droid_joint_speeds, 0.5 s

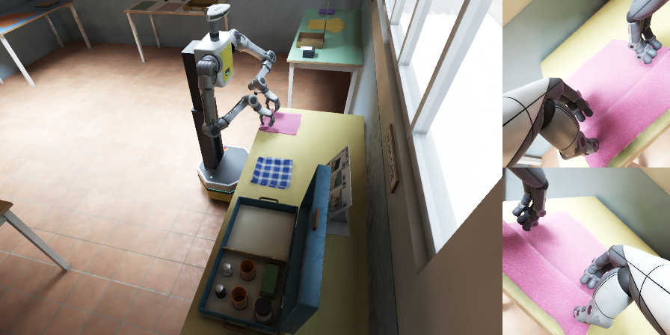R joints 0 22 -51 127 -12 -83 44, 418 -92 40, 0 0 -100, 98 18 0, 38, tips 14 22 134, 24 76 135, 7 77 135, -11 77 132. L joints 37 43 -93 130 -3 -85 95, 417 86 40, 0 0 -100, -99 16 0, 37, tips 14 -23 134, 25 -76 135, 7 -76 135, -12 -77 132. Torso joints 832. Base. Camera 819 -1765 1326, -22 67 -71, 96 26 -5

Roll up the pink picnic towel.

[-0.26, 0.07, -0.16, 0.18, -0.39, 0.15, 0.06, 0.59, 0.000, 0.006, 0.002, 0.000, 0.000, 0.000, 0.000, 0.000, 0.000, 0.000, 0.000, 0.000, -0.14, -0.03, -0.20, 0.16, -0.45, -0.24, 0.07, 0.60, 0.001, -0.005, 0.000, 0.000, 0.000, 0.000, 0.000, 0.000, 0.000, 0.000, 0.000, 0.000, 0.000, 0.000, 0.000, 0.000]
